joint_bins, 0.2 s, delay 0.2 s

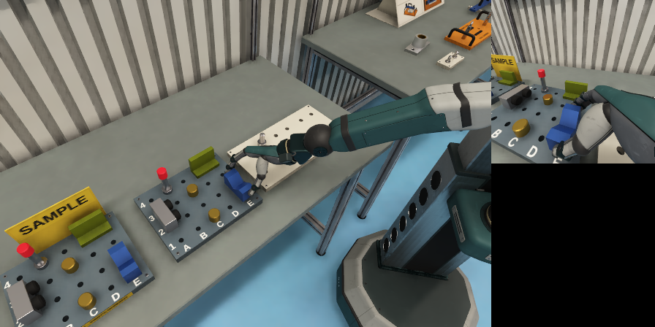R joints 89 33 89 6 55, 112 -717 63, 50 -41 -76, -64 -77 0, 74, tips 15 3 124, 23 92 125, 6 92 125. Torso joints 474. Base. Camera 609 -613 733, -64 -12 -76, -19 98 1

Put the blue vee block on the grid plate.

128 130 128 126 128 157 128 128 128 128 128 128 128 128 128 128 128 128 128
